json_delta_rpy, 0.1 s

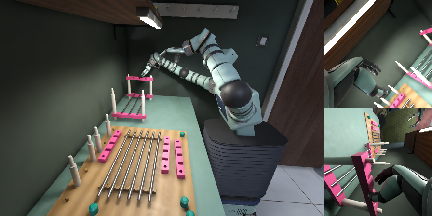R 737 -334 212, 61 10 -78, -4 99 10, 32, tips 13 17 104, 18 61 105, 3 63 105. L 537 170 385, 41 -8 -91, -89 16 -42, 43, tips 9 -11 104, 18 -67 106, 4 -67 105. Base. Camera 519 915 512, 3 -90 -42, -100 -5 4

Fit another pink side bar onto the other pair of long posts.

{"right": {"position": {"x": -4.3, "y": 4.9, "z": 8.3}, "rotation": {"roll": 0.0, "pitch": 0.1, "yaw": -2.8}, "grip": 0.46}}
